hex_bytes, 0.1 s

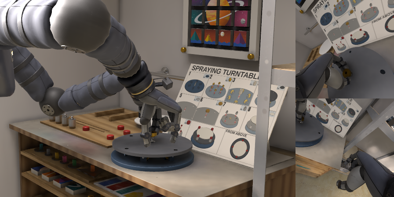R 34 309 1114, 0 100 0, 87 0 49, 36, tips 15 12 124, 15 81 125, 6 44 74, -10 40 66, -21 39 59. L 18 375 1445, 1 100 0, -42 0 -91, 22, tips 14 -27 124, 23 -64 125, 6 -64 125, -10 -43 56, -22 -42 51. Base. Camera 461, 0 18 98, 100 -1 0

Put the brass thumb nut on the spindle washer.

8008008008008008009FE8008008008008008008008008008008008008008008008097FE808800800800ED1800800800800800800800800800800800800800800800800800800
